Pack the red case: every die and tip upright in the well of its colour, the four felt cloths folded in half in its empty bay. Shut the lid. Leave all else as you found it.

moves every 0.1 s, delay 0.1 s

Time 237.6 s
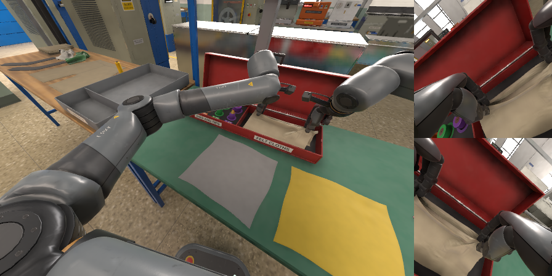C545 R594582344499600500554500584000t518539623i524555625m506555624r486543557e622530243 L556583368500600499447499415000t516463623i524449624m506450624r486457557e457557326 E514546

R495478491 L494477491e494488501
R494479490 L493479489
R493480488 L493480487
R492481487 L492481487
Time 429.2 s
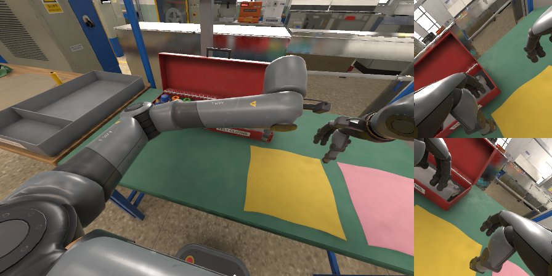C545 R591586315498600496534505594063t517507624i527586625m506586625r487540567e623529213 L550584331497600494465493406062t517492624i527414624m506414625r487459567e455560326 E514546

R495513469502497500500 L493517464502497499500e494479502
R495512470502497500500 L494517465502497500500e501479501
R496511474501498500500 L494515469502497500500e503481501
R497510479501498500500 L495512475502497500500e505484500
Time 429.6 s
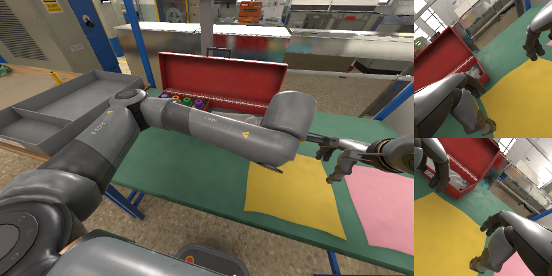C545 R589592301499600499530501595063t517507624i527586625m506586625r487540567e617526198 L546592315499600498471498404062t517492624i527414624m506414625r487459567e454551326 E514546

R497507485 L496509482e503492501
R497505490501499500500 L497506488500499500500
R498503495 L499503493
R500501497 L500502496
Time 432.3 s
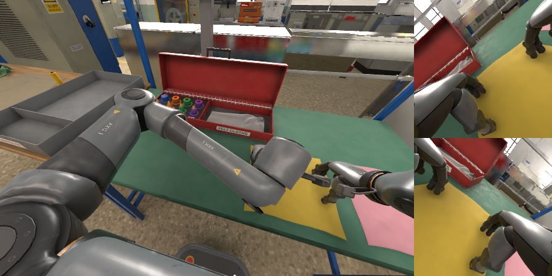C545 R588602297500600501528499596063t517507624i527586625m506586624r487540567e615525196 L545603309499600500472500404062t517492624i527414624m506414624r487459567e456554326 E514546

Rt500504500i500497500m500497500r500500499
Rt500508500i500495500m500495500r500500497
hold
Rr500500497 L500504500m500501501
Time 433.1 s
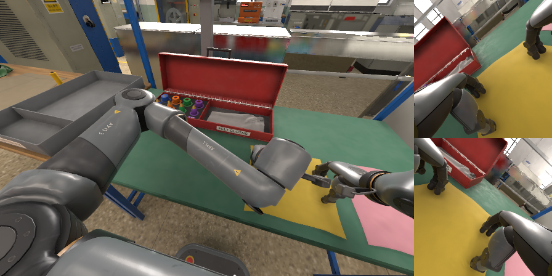C545 R588602296500600501528499596058t516509624i527582625m506586624r487541561e616525196 L545603309500600500473500404062t517493624i527414625m506414624r487459567e456554326 E514546

Rt500501500m500497500r500500501
Rt501504500i500499500m500496500r500500502 Lt500498500i500501500m500503501
R501504501t501517499i500493500m500490499 L500504501t500492499i499506499m500508500
R501503503t502532494i499486498m500483497r500500499 L500504502t500489500i499510499m500512500
R501503503t503542489i499482497m500478495r500500497 L501504503t500490500i499510500m500508500
R502503504t504540487i498481496m500480495 L501504503t501487499i500505500m500509499r500500499
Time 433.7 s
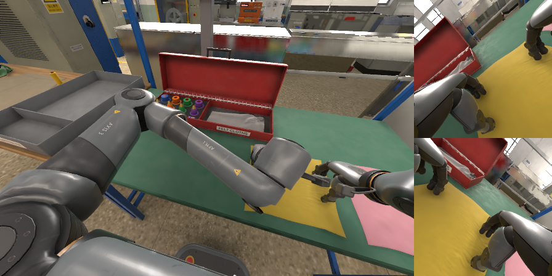C545 R588602297499600501528499596020t518534620i526570623m506570622r487541561e616525197 L545603310499600501473500404046t517483624i526423625m506418625r487459567e456554326 E514546

R501502504t499485504i500504502m500504503r500500506 L500504502t502472493i499511498m500516496r500500497
R501502503t498473508i501510502r500500506 L500504502t504462487i499518496m500522494
R500500499t498469508i501515503m500512504r500500506 L500500499500500500500i499519496m500519495r500500497
Rt499484502i501515502m500507502 L500499498t502482493i499517496m500513497r500500497
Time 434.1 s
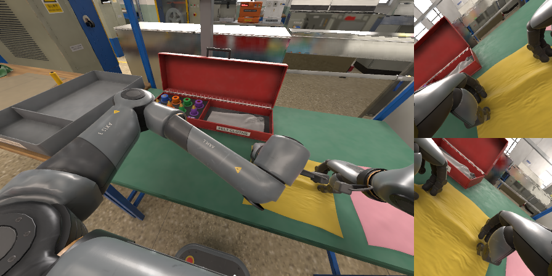C545 R589602298499600501528499596023t518529622i526568624m506570623r487541565e617525198 L545603311499600500473500404001t519453616i525435623m506437620r487459564e455554326 E514546

Rt499488501i501510501m500506501r500499501 Li499512497m500509498r500500497
Rt499491501i501507501m500504501 Lt501490496i499513496m500508498r500500497
Rm500504501 Lt501488495i499515496m500509498r500500497
Ri500503501 Lt500491497i499513496m500507498
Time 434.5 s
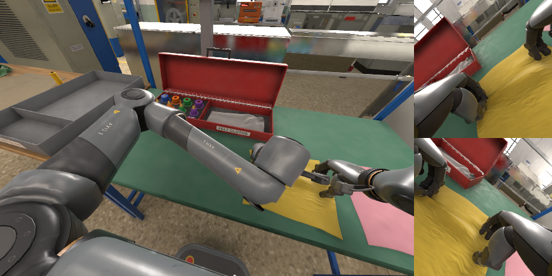C545 R588602298499600501528499596042t517518624i526578625m506574624r487540567e616525197 L545603310499600500473500404000t520449616i525439623m506444620r487459560e456554326 E514546

Ri500502500m500503501 Lt500496500i499510497m500504500r500499497
Ri500501500 Lt499502502i499508498m500502500
Rt500493500i500505500m500506501 Lt498505503i499506499m500501501
Rt500486499i501511499m500513500 Lt498513505i500499500m500494502r500501501
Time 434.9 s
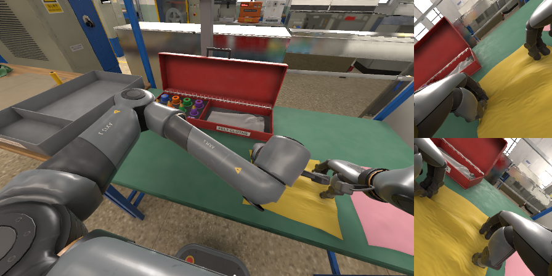C545 R588602298499600501528499596043t517517624i526578625m506575625r487540567e616525197 L545603310500600500473500404000t520449617i525439624m506444622r487458557e456554326 E514546

Rt500482499i501514499m500517500 Lt497530507i501485501m500480503r500501505
Rt500484499i501513499m500517500 Lt497540505i502478500m500472502r500501508
Rt500490499i500504500m500514500 Lt499532502i502478500m500477501r500500508
Rt500501500i500499500m500505500 Li502483499m500486500r500500505
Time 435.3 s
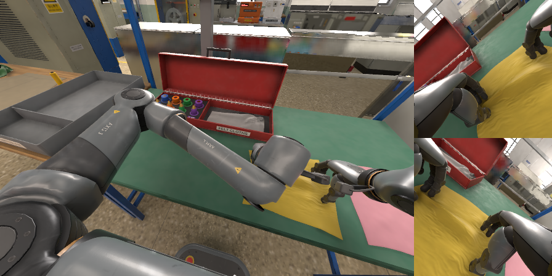C545 R588602298500600501528499596075t517499623i528592624m506587624r487540567e616525197 L545603310500600500473500404049t517485624i527420625m506420625r487460565e456554326 E514546

Rt501517501i499491501m500493500r500500498 Lt500507500i501492500m500492500
Rt501532499i499485500m500484499r500500497 Li500498500
Rt503543493i498479499m500478496 Li500501500m500496500
Rt502535494m500483497r500500497 Lm500497500
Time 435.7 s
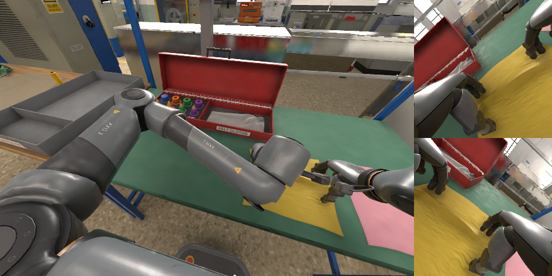C545 R588602298499600501528499596051t516513624i527582625m506578623r487540565e616525197 L545603310500600500473500404063t517493624i527413625m506413625r487460567e456554326 E514546

R501502501i499486498m500487498r500500497 Li500501500
Rt500501500m500492501r500500497 L500501501
R500501499t499493503i499493499m500495502r500500497 L500501500
Rt499491503i500497500m500499502r500500497 L500502500m500499500
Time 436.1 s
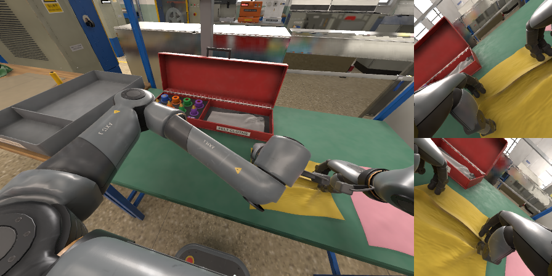C545 R589602298499600501528499596008t519540619i525567623m506562622r487540561e616525197 L545603310500600500472500404063t517493624i527414625m506413624r487460567e455554326 E514546

Rt499493503m500499502
Rt499494502i500499501m500500501r500501498
Rt499494502r500502500
Rr500501501 Lm500500501
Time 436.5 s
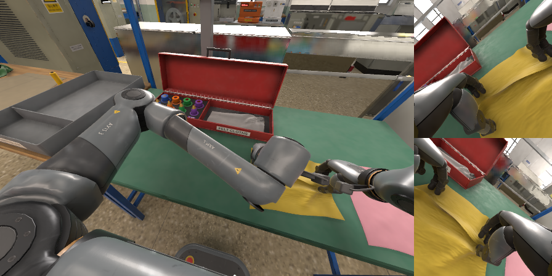C545 R589602298500600501528499596013t518534622i525566624m506560623r487542559e616525197 L545603310500600501473500404063t517493624i527414625m506413624r487460567e456554326 E514546

Rm500500501r500500503
Rr500499503 L500502500
Rr500500503
Rr500500503
Rt499496501 L500502500m500500501
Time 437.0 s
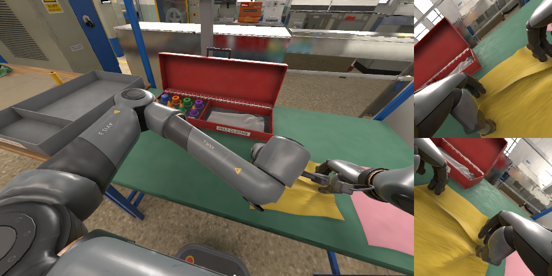C545 R589602298500600501528499596015t518531622i525566624m506560624r487541562e616525197 L545603310500600501473501404062t517493624i527414625m506413624r487460567e456554326 E514546

hold
Rr500500501
hold
Rr500499501 L500502500
Lm500501500
Rr500500501
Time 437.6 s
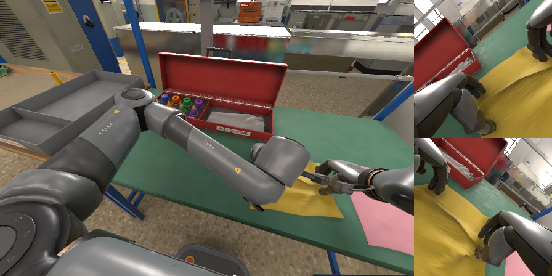C545 R589602298500600501528499596017t517529623i525566624m506560624r487541565e616525197 L545603311500600501473501404062t517493624i527414625m506414625r487460567e456554326 E514546

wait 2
R500500498 L500500499
R500499497 L499499498
R499497496 L499498497
R499496496 L499496496
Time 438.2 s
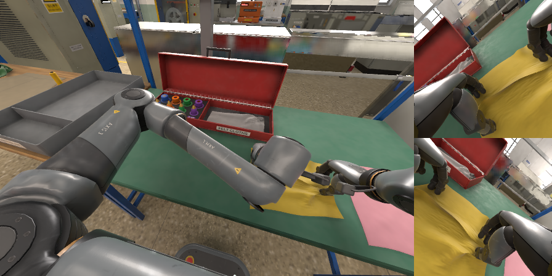C545 R588601296499600501528499596018t517529623i525565624m506561624r487541565e615525196 L545602310499600500473500404062t517493624i527414625m506414625r487460567e455554326 E514546

R499495496 L499495496
R499496497 L499496497
R499497498
L500499500
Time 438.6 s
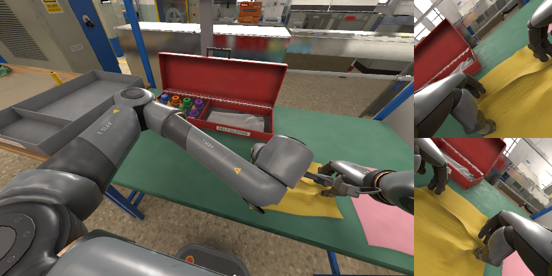C545 R588600295499600501528499596018t517529623i525565624m506561624r487541565e614524194 L545601309499600500473500404062t517493624i527414625m506414625r487460567e456553326 E514546

L500499500
Rt500498500i500502500m500507500r500500502
Rt500492500i501507500m500512500
Rt500487500i501513500m500517500
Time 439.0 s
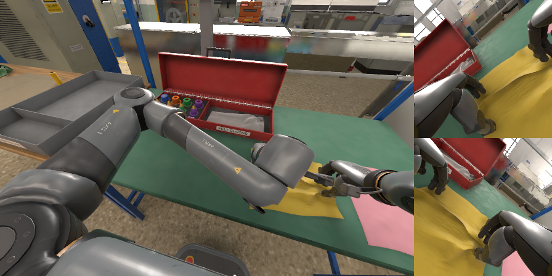C545 R588600295499600501528499596024t517526623i525568624m506566624r487541567e614524193 L545601309499600500473500404062t517493624i527414625m506414625r487460567e456553326 E514546

Rt500483500i502516500m500518500
Rt500485500i501514500m500514500
hold
hold
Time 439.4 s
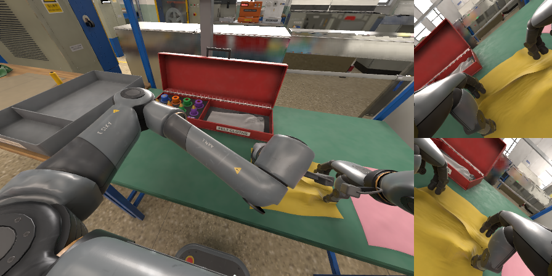C545 R588600295499600501528499596061t517508623i527585625m506585624r487541567e614524193 L545601309499600500473500404062t517493624i527414625m506414625r487460567e456553326 E514546

hold
Rm500501500
hold
R500499500499500500500 L500499500499500500500
R501498501498500501500 L500498501498500501500
R501497503497500501500 L501497502497500501500
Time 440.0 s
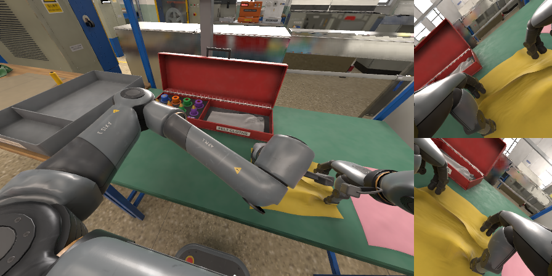C545 R588600295499600500528500596063t517507623i527586624m506586624r487541567e614524194 L545601309499600499472499404062t517493624i527414625m506414625r487460567e455553326 E514546

R501496504495500501500 L501496503495500501500
R501495504494500502500 L501496504494500502500
R501494505493500502500 L501495504493500502500
R501494505492500502500 L501495503492500502500
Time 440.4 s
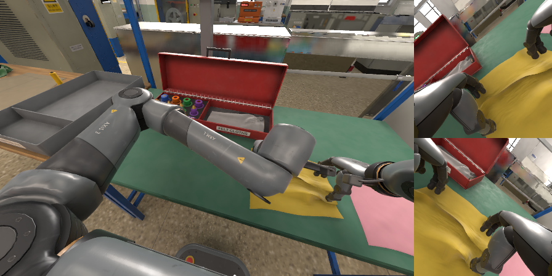C545 R588598297497600492528508596063t517507623i527586624m506586624r487541567e617526198 L545599310497600492473491404062t517493624i527414625m506414625r487460567e455553326 E514546

R502494505492500502500 L501494504492500502500
R502494505493500502500 L501494505493500502500
R501494505493500502500 L501494504493500502500
R501494505493500502500 L501495504493500502500
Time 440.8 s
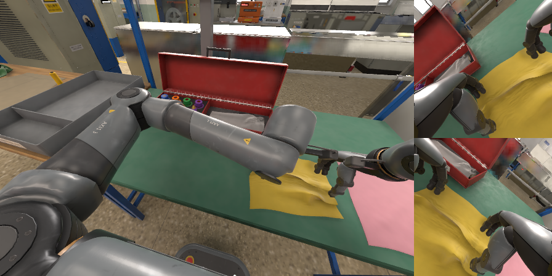C545 R589595298493598481528520594063t517507623i527586624m506586624r487541567e620527205 L546596311494598481473480406062t517493624i527414625m506414625r487460567e454553326 E514546

R501495505493499502500 L501495504493500502500
R501496505493500502500 L501496504493500501500
R501498505493500502500 L501497503493500501500
R502504506495500501500 L501504505495500501500
